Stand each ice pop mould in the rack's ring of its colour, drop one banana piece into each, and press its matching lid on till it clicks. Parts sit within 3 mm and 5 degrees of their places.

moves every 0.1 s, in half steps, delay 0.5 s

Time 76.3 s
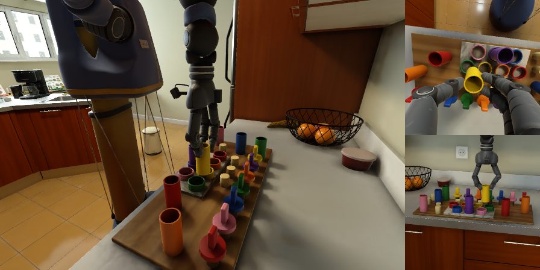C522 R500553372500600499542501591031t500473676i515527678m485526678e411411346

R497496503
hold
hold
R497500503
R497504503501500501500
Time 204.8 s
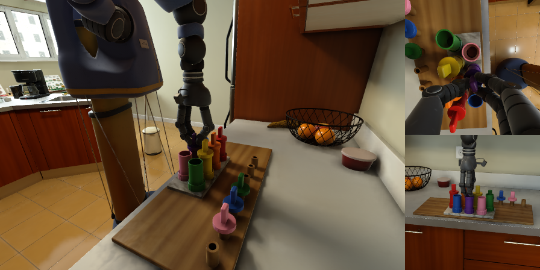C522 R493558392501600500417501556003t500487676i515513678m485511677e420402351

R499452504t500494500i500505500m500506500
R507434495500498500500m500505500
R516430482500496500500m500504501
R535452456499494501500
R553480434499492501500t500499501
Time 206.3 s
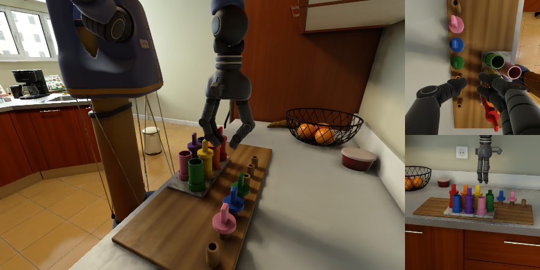C522 R519550360499600501412499547021t500477677i515521678m485521678e429398355

hold
R499498501500500500500
hold
hold
R501504499498500496500
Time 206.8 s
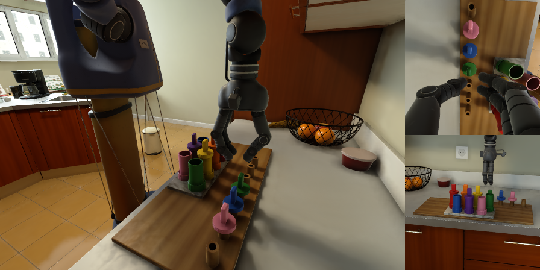C522 R522554356499600501411499545021t500477677i515521678m485521678e434400355

R503512497495498493500
R503518494495498493500
R501516493495498493500
R500514494
R503510497
R503504500
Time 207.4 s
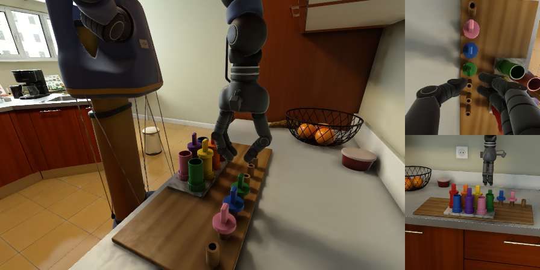C522 R523556356502600500410502544021t500477677i515521678m485521678e434401355

hold
hold
hold
hold
hold
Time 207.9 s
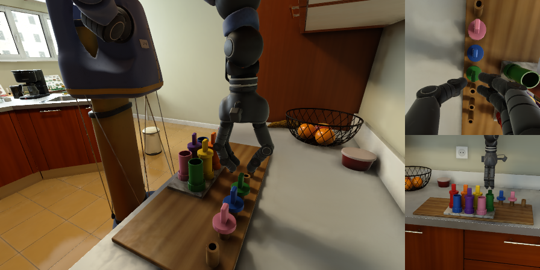C522 R524560353505600498410505544021t500477677i515521678m485521678e434404354

R496496502
hold
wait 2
R497508503503500503500
R499522504505500507500
R500530503505500507500
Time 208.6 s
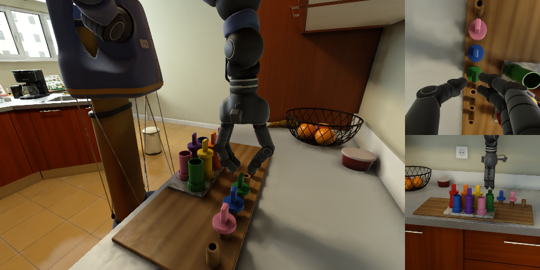C522 R524560353505600498410505544021t500477677i515521678m485521678e434404353

R500528503
R499524501
R496518502499500499500
R497512503
R499508504
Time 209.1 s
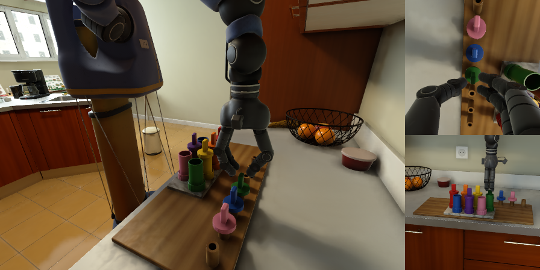C522 R524564354501600501410500544021t500477677i515521678m485521678e439406354

hold
hold
hold
hold
R496500502t500506500i500496500m500495500
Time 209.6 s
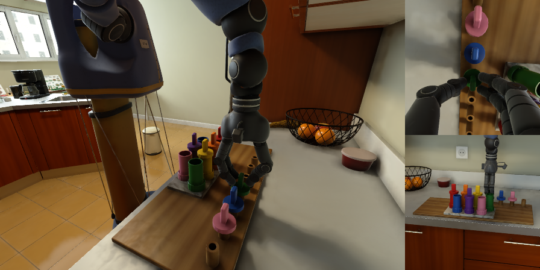C522 R524570354501600500410500544021t500477677i515521678m485521678e441409354

hold
R499500501t500506500i500496500m500495500
Rt500506500i500496500m500495500
Rt500506500i500496500m500495500
Rt500501499i500495500m500500499
Rt500503498i500499499m500497498
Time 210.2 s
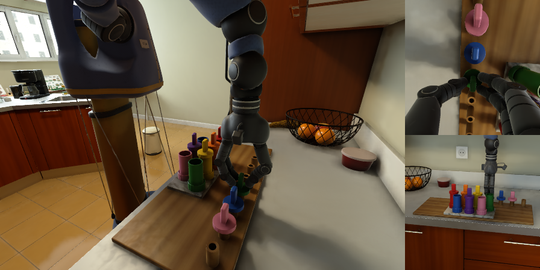C522 R524571353501600500410501544013t500482677i515518678m485517678e441409354

R497494503t500507497i500497498m500495498
R497474503
R496452504t500506498
R482438511
R464434516e450480492
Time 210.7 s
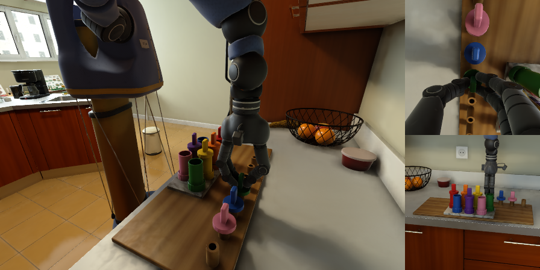C522 R524571353501600500410501544008t500484677i515515678m485515678e441409354

R446438520e429494483
R433446525e426500483
R430450525500500503500e429494489
R434448527e436486495
R436450528e448472506
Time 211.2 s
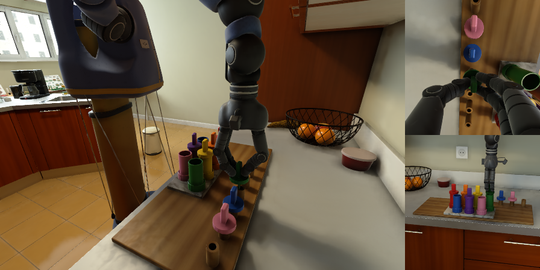C522 R519557355501600500410501544007t500486677i515516678m485515678e432403353

R433462528e449470508
R436482525e455488502
R458518516500500503500e483516492
R485544505
R499546501
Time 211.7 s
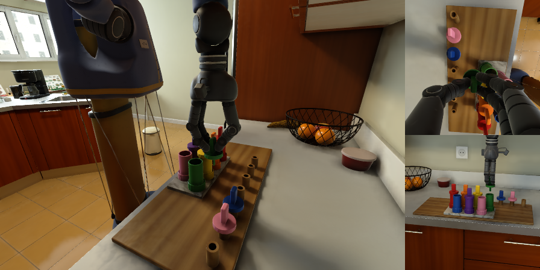C522 R503546361501600500410501544007t500486677i515516678m485515678e410399351

R500534500
R497514503
hold
hold
hold
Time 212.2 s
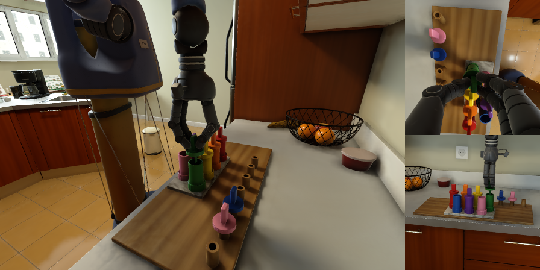C522 R494552364500600500410500544007t500486677i515516678m485515678e406401350

R500500503
R502502504501502501500
R500504506501504501500
R499504504
R497506503500502500500
